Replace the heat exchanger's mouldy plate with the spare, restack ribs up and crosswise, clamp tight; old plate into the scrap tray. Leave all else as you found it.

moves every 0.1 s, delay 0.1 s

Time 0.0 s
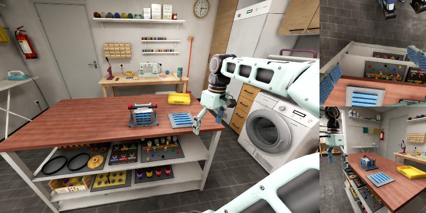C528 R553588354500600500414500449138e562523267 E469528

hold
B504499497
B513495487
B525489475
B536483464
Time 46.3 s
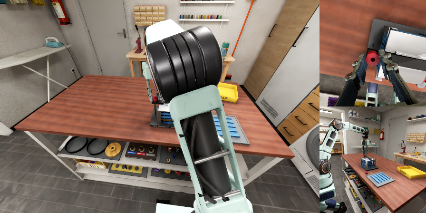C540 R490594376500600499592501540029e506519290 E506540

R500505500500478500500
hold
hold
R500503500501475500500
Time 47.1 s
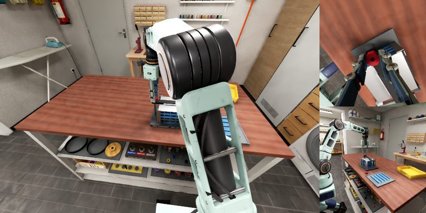C540 R490593375500600499512501599029e511517291 E506540

R501500500501442500500
R501500501501441501500
R501500501501441501500
R501500501501441501500
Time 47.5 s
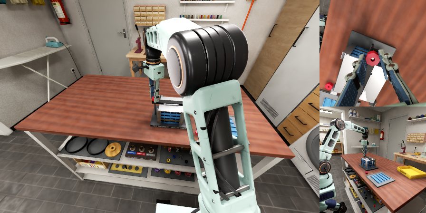C540 R490593375501600499439501579029e514517292 E506540

R501500501501441501500
R501500502500441501500
R501500502500441501500
R501500502500441501500
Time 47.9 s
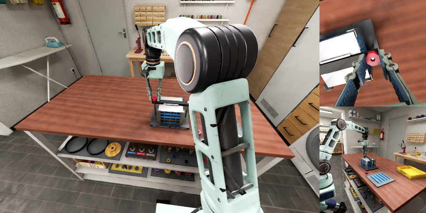C540 R491593375501600499400501491029e518517293 E506540

R501499502500441501500
R501499502500441501500
R501499501500441501500
R500499501500441501500
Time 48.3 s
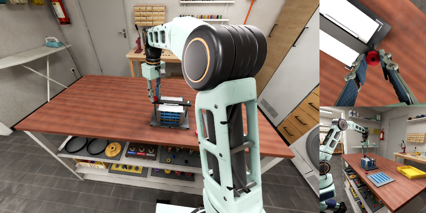C540 R491593375501600500435500424029e521517293 E506540

R500499501500441501500
R500499501500440501500
R500499501500441501500
R500499501499440500500
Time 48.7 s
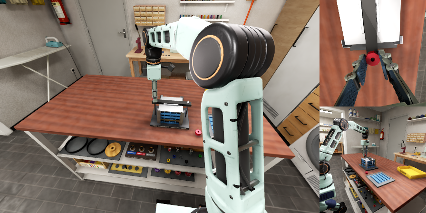C540 R491593375500600500520500402029e525517294 E506540

R501499501500441500500
R501499501500441500500
R501499500500442500500
R501500500500442500500
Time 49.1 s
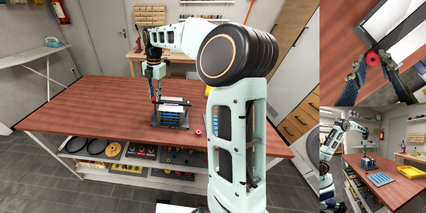C540 R491593376500600500593500463029e530518297 E506540

R501500500500445500500
R501500500500466500500
R502500500500487500500
hold
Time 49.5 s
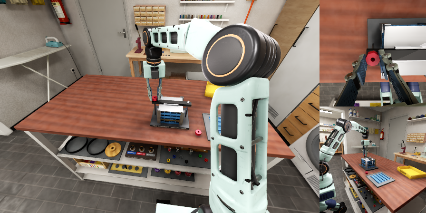C540 R491593376499600500599501516029e532518298 E506540

hold
R500500500500500500500
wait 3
R501500500500500500510
R501500500500500500509
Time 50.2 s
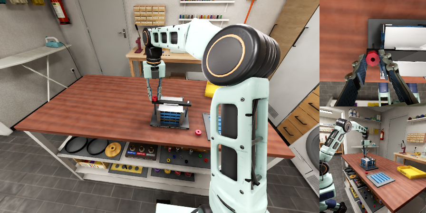C540 R491593376499600500599501517029e532518298 E506540

hold
hold
R499500500500502500500
R500500500500520500500
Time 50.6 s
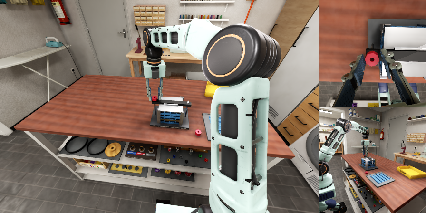C540 R491593376499600500599501517038e532518298 E506540

R501500500500542500500
R500499500500553500500
R500500500499555500500
R500500500499557500500
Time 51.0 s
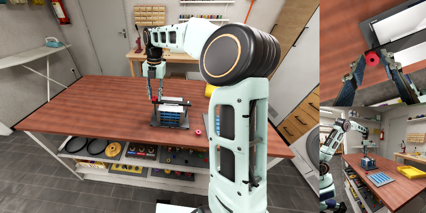C540 R491593376500600500594500466038e530518297 E506540

R500500500500556500500
R499499499500556500500
R499500499500555500500
R500500500499555499500
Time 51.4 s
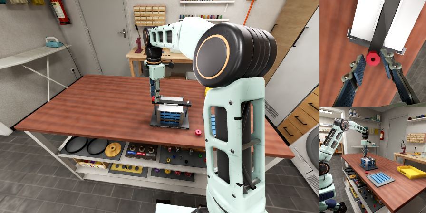C540 R491593376499600500536500407038e526517295 E506540

R500500500499556500500
R500500500500556500500
R500500499500556500500
R500500500500556500500
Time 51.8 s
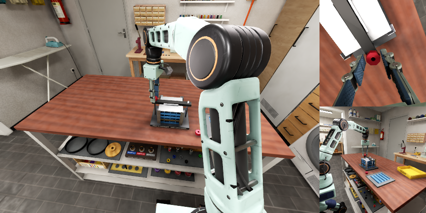C540 R491593375500600500445500416038e522517294 E506540

R500500500500556500500
R499500500500556500500
R499500500500555500500
R500500500499556500500
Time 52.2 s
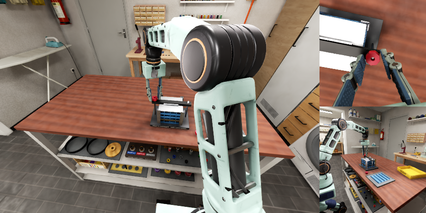C540 R491593375500600500403500475038e520516293 E506540

R500500499499556500500
R500500500500555500500
R499500500500555500500
R500500500500555500500
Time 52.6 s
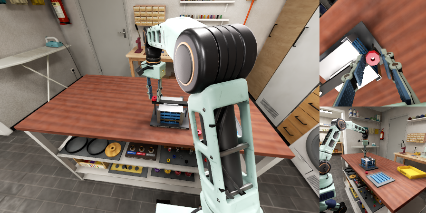C540 R490593375500600499417501556038e517517292 E506540

R500500500500556500500
R500500499500557500500
R499500499500556500500
R499500500500555500500
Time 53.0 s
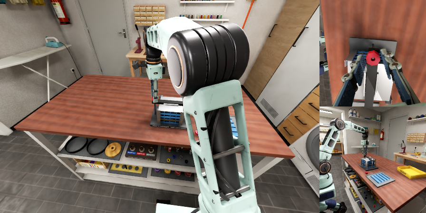C540 R490593375500600499488501599038e513517291 E506540

R500500500500554500482
R500500500500537500500
R500500500500515500500
hold
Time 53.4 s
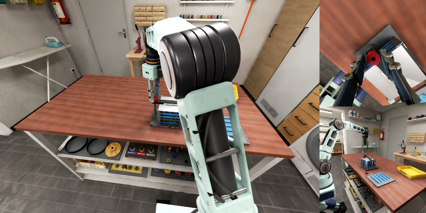C540 R490593375500600500559500581029e510517290 E506540

hold
hold
R499500499499498500500
R499500499500480500500
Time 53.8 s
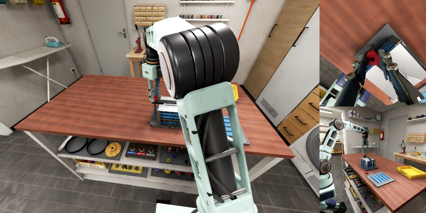C540 R490593375500600500559500580029e510517290 E506540

R499500499500458500500
R499500499500446500500
R500500499500443500500
R500500499500443500500
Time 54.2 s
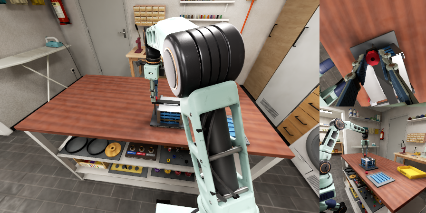C540 R490593375500600500501500600029e513517291 E506540

R500500500500444500500
R500500500500444500500
R500500500500444500500
R500500500500444500500
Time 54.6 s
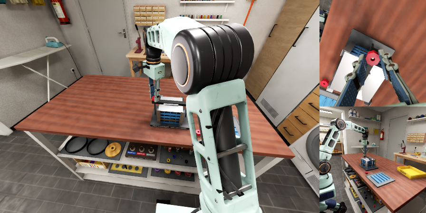C540 R490593375500600499433501574029e516517292 E506540

R500500500501444500500
R500500500501444500500
R499500501500444500500
R499500501500444500500
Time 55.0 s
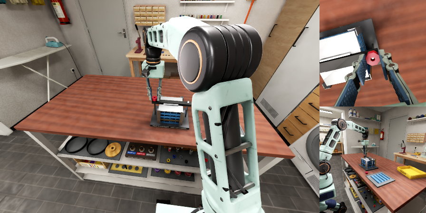C540 R490593375500600499400500499029e519517293 E506540

R499500501501444501500e504499500
R499500501501444501500
R499500501501444500500
R499500501500444501500
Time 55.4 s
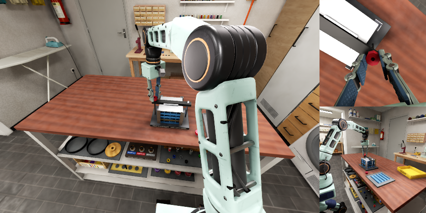C540 R491593375501600499434500425029e522517294 E506540

R499500501500444501500
R499500501501444501500
R499500501500444501500
R499500501500444501500
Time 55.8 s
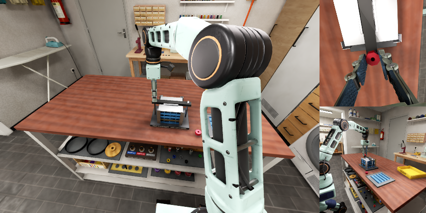C540 R491593375501600500512500401029e525517295 E506540

R499500500500444501500
R499500500500444501500
R499500500500444501500
R500500500500444501500
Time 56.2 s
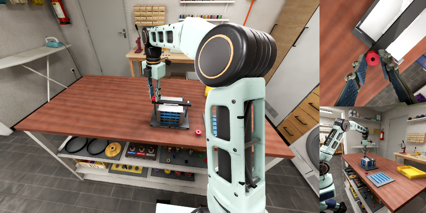C540 R490593375500600500588499452029e529518297 E506540

R500500500500445501500
R500500500500463500500
R500500500500485500500
hold
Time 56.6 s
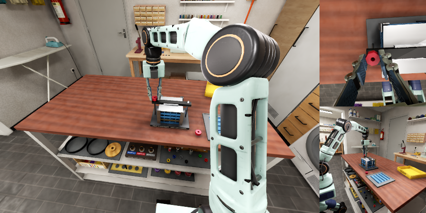C540 R490593375500600500599500513029e532518298 E506540

hold
R500500500500500500510
R500500500500500500509
hold
